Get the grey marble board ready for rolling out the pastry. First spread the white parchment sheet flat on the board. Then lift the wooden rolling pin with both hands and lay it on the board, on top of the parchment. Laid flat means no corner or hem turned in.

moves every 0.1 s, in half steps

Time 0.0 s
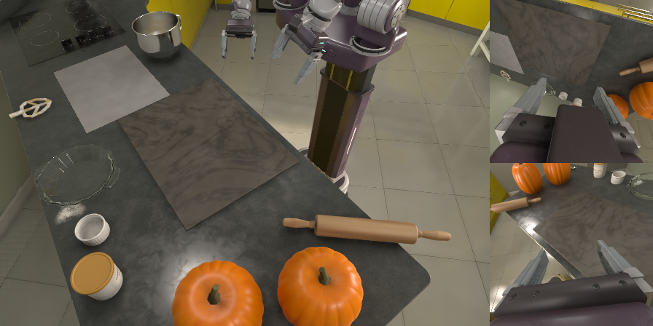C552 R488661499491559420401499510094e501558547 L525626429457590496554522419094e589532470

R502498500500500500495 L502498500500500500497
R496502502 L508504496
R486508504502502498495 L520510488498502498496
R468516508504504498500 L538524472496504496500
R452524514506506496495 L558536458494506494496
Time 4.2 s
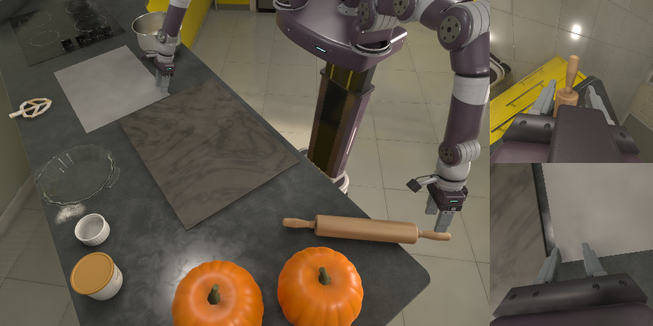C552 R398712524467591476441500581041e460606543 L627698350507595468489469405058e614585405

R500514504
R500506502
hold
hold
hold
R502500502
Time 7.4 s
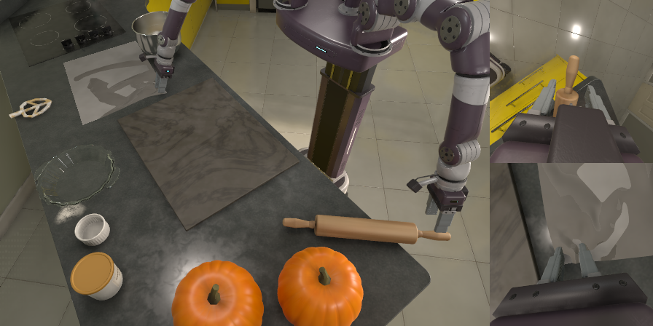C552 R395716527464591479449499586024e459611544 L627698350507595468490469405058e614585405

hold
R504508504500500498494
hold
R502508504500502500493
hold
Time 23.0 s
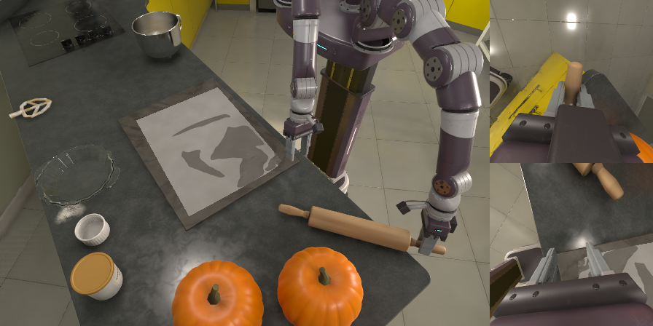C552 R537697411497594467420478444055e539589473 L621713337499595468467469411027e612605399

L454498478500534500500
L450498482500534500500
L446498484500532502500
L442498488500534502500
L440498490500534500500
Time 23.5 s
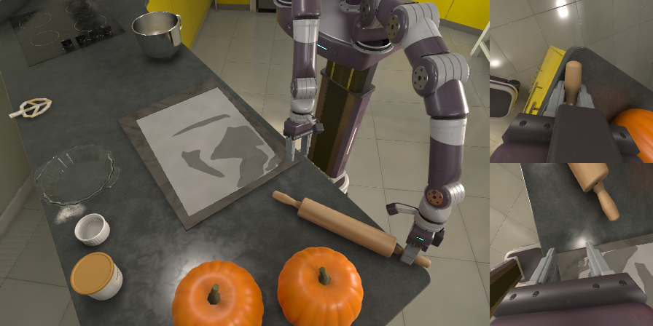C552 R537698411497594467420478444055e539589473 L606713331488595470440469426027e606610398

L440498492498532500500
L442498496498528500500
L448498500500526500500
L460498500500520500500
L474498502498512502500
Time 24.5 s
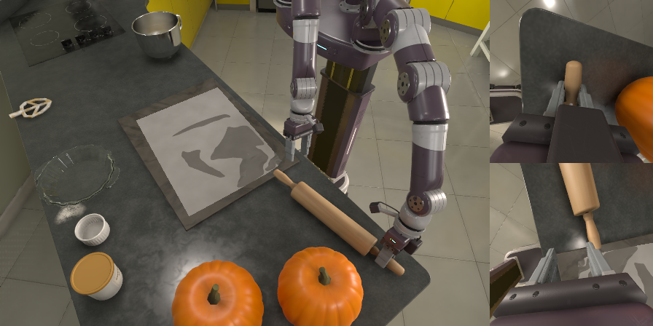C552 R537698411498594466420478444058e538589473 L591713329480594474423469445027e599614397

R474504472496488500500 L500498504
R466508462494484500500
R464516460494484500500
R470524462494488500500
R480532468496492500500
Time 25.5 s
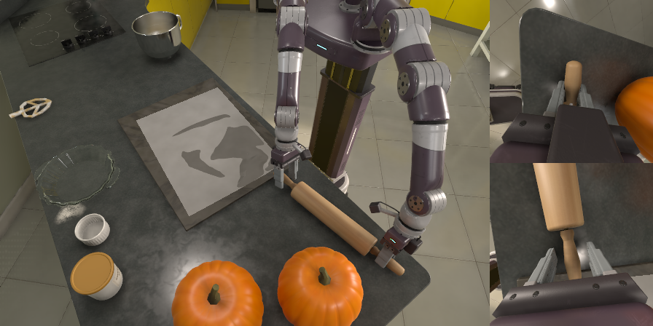C552 R528712395502593463429475434058e532617472 L591713329481594473423469445027e599614397

R500508500
hold
R502498504
R502498504500500500460
R500498504500500500460
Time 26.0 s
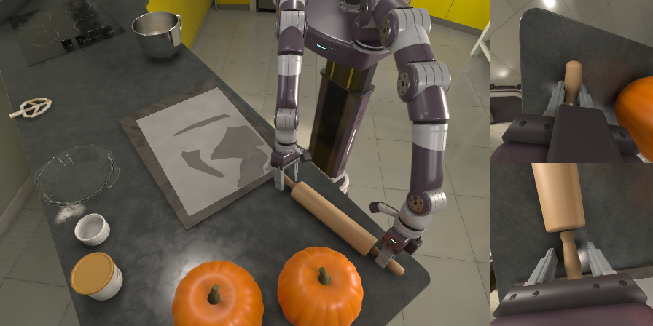C552 R528714394502593462429475434047e532619472 L591713329481594473423469445027e599614397

R500498504500500500460
R500498504500500500490
R500498504500500500490
R500498504500500500490
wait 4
R500492504 L500490504500498498500
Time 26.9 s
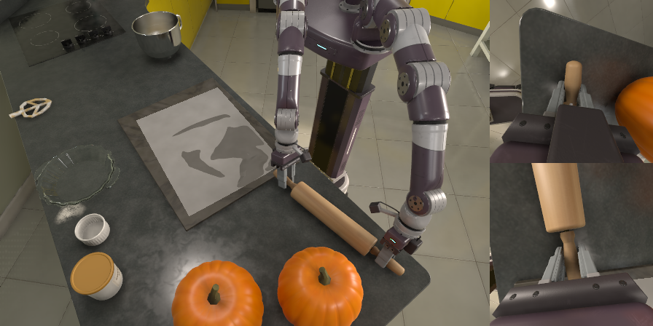C552 R528714394502593463429475434028e532619472 L591713329481594474423469445027e599614397

R498484506 L500482504500492498500
R492470510498500500500 L492470508500488500500
R482462524 L482460520498486500500
R466458540500502500500 L466454534498488500500
R452456556500504500500 L448452546500490500500
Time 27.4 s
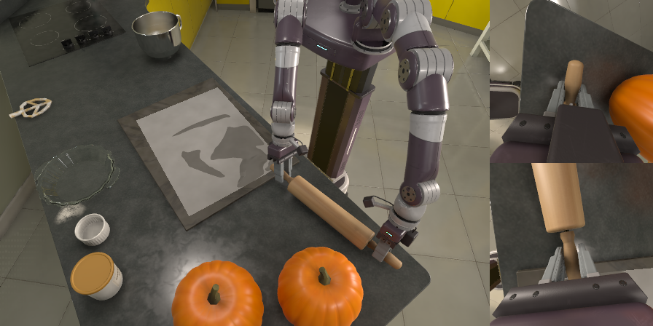C552 R524707398502592462429474434028e529607472 L587707332484595472428469438027e596603398

R438460568 L434456556
R430468578502504500500 L424464564500500500500
R426474582502504500500 L418468568
R426474582502504500500 L418470568500504500500
R428476584500504500500 L418472570
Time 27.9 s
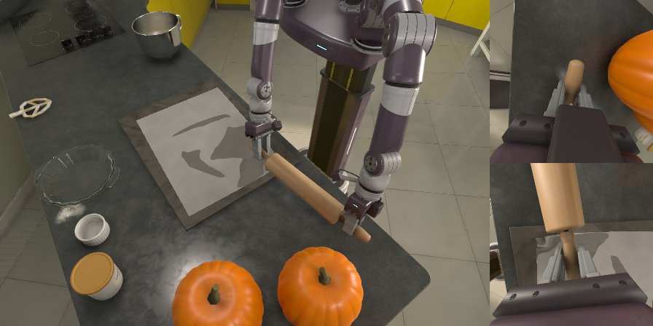C552 R506699416501592462427475437028e517590477 L567699348484595472428470437026e583587404

R428478586500504500500 L416474570500506502500
R426482586500504502500 L416478572
R426484586502504502500 L416480570498506500500
R426488586502506502500 L416484570498506500500
R426492584500506500500 L416488570
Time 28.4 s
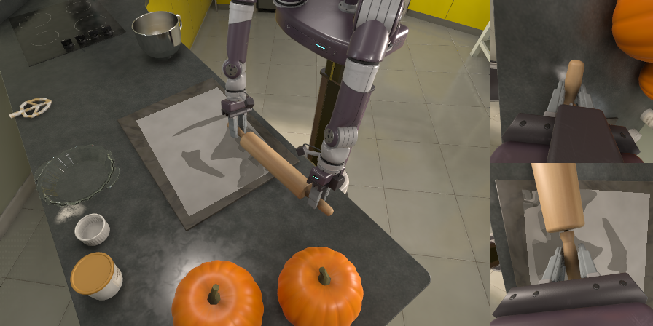C552 R486695437500592462425475439028e503582489 L544695367483595473426469440026e568580414

R426496582500506500500 L418492570500506500500
R426498580 L418494568
R424500580500506502500 L416498568498506500500
R424502580500506502500 L416502568
R424506582500506502500 L418504570498506500500
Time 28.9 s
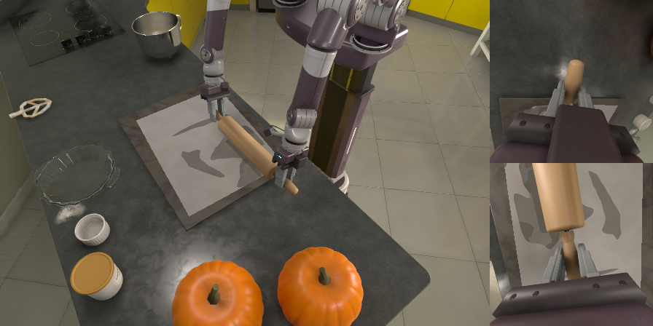C552 R466696457499592462423475442028e490582503 L521696385482595473424469442026e550578423

R424510580500506502500 L418508570
R422512580502506502500 L418510570498506500500
R424514578502506502500 L418512568
R424516578500506502500 L418516568500506500500
R426518576500506502500e430516538 L422518566e470516526
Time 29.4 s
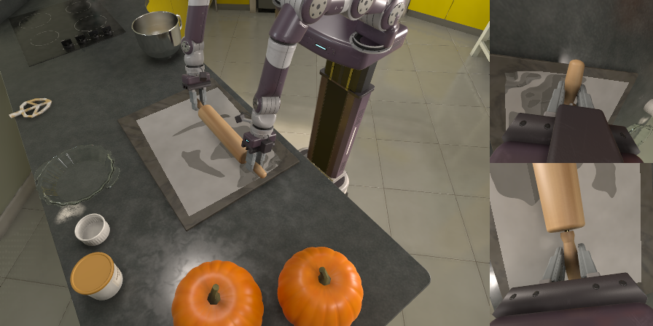C552 R446700478498592462421475444028e476586517 L498700404481595474422469445026e533582435

R434518568 L432520558498506500500
R444524560500506502500 L442522550
R460524544 L460524536
R474518528502504504500 L476518520
R488514512 L492514508
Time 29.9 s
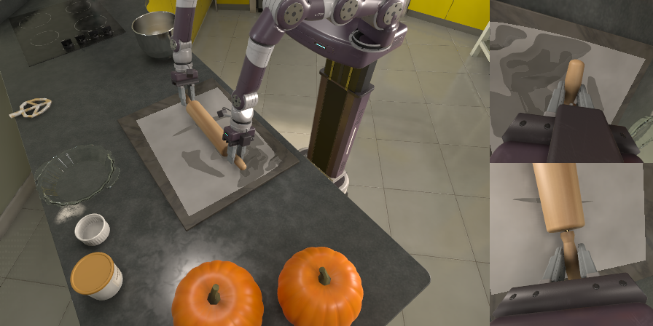C552 R433707491497592462419475447028e466592525 L483707416480595474421469447026e524590444

R496508504 L502508500
L506504498
hold
hold
hold
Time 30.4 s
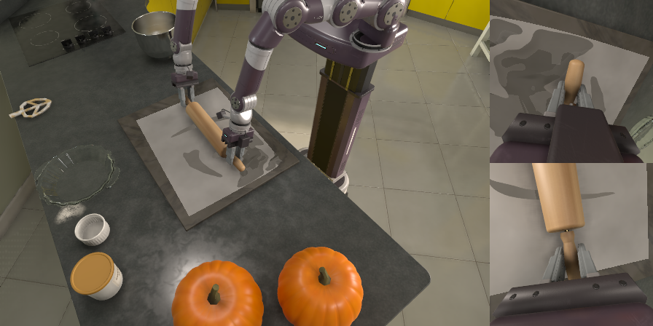C552 R433709492496593462419475447028e466594525 L483708416480595475421469447026e524592444

R500496500 L508498498
R502500500 L508502498
R502504500 L506504496
R500504500 L506504496
R500504500 L506504498
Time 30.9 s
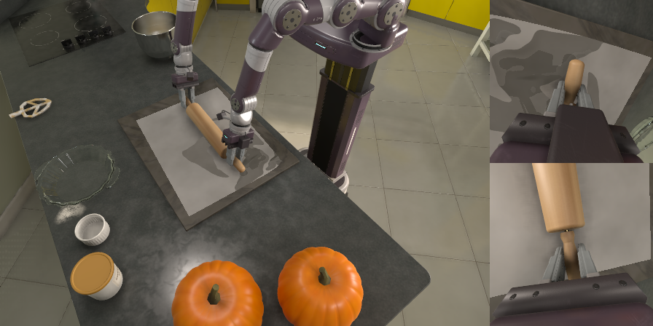C552 R433710491496592462419475447028e465596525 L483710416480595475421469447026e524594444

R500504502 L506506498
R504494502500500500500 L506496502500500500500
L508496500
hold
hold
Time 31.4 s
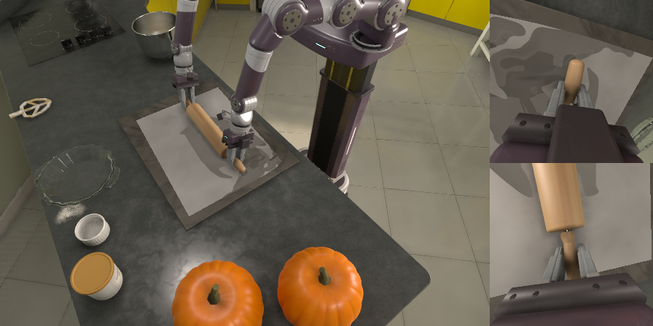C552 R433711492496592462419475447028e465596525 L483710416480595475421469447026e524594444

hold
hold
hold
hold
R500498500 L506498496
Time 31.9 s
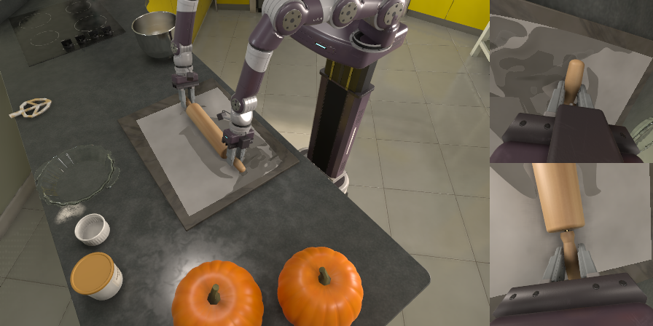C552 R433711492496592462419475447028e465596525 L483710416480595475421469447026e524594444

R500502500502502502514 L506502496498500500516
hold
R504502500500500500500 L504502498
hold
hold
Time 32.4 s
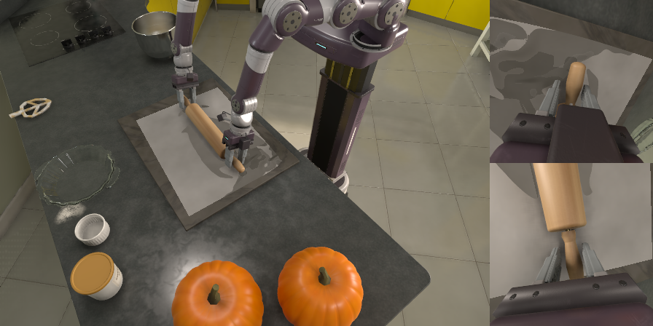C552 R432711492496592462419474447042e465597525 L483711415480595474421469447042e524594444

R502496500
L504496502
R504494500
R504492500 L506494502
R504486504 L508486504
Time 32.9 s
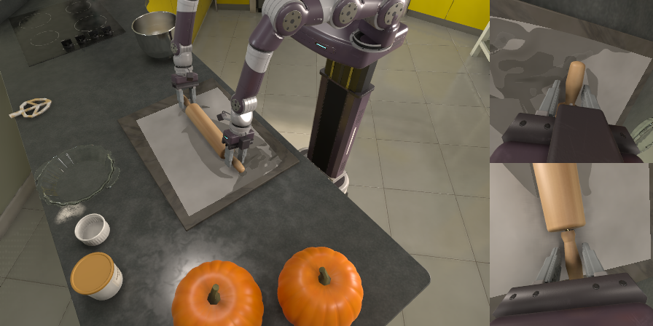C552 R432710492495592462419474447042e465596525 L483710416480595474421469447042e524594444

R504476510 L510474506
R506458518498500502500 L514456512498500502500
R508440528498500504512 L522442516498500504511
R512430542498500504500 L536430520496500504500
R514428554496500504500 L550426522496500504500
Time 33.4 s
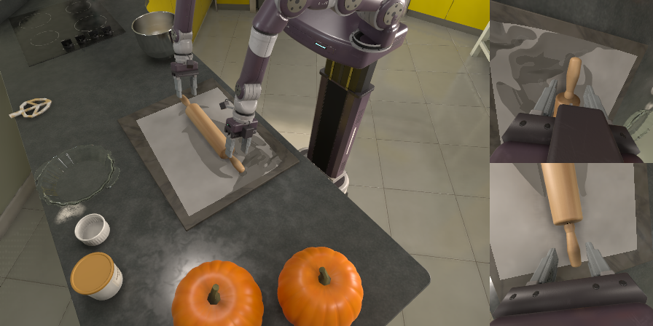C552 R433701496494592461420472447054e467584530 L486700418478594473421467448053e527581447

R518430562496500504500 L558428522496500504500
R520434562496500504500 L560436520498500504500
R516448548 L548452514
R510466532 L534468508500500502500
R506486514500498500500 L518486502
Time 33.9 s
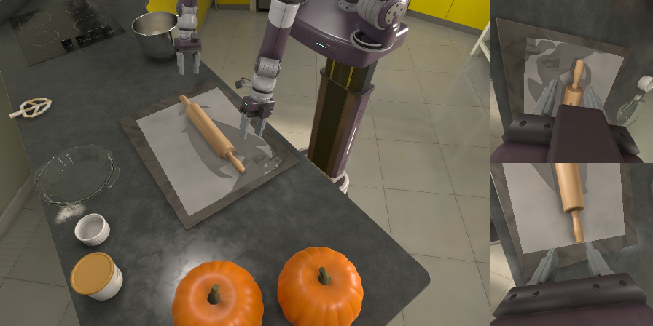C552 R436685511490590458420468449054e472570541 L498684423475592471422463449053e538566451

R504496504 L508496500
hold
hold
hold
R504496500
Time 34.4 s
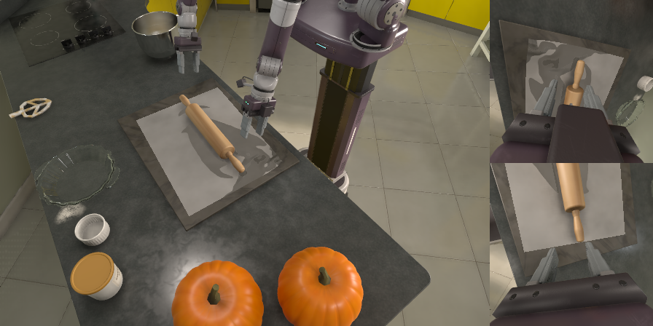C552 R437684512490590458421468448054e472569541 L499683423475592471422463449053e539566451

L506500500
L506502498
L506500496
hold
L504498500
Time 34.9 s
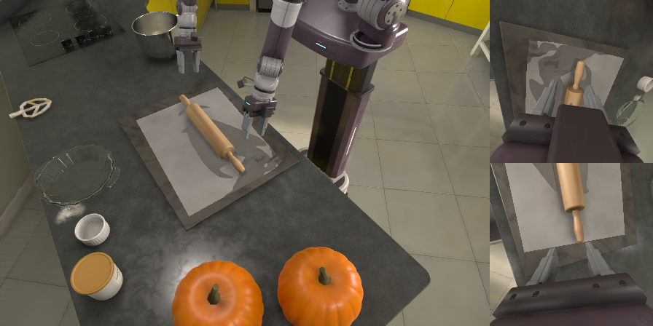C552 R437684512490590458421468448054e472569541 L500683423475592471422463449053e539566451

hold
hold
hold
hold
hold
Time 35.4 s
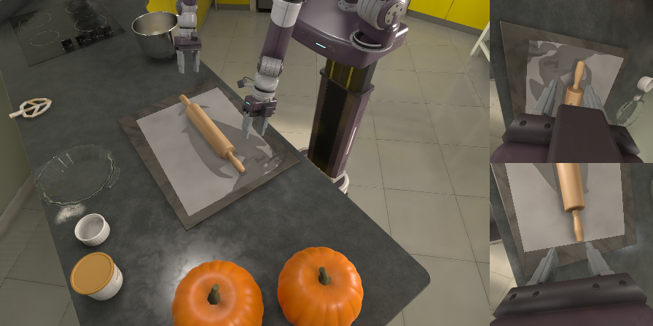C552 R437684512490590458421468448054e472569541 L500683423475592471422463449053e539566451

hold
hold
hold
hold
hold
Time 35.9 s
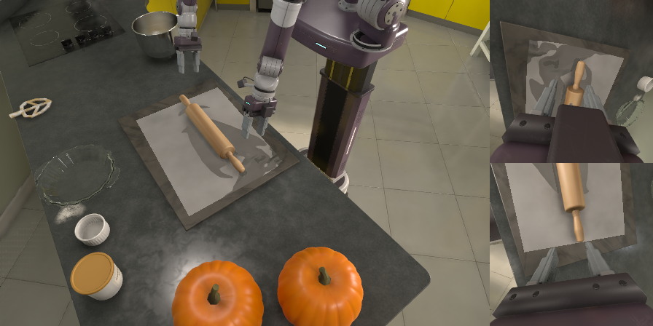C552 R437684512490590458421468448054e472569541 L500683423475592471422463449053e539566451

done
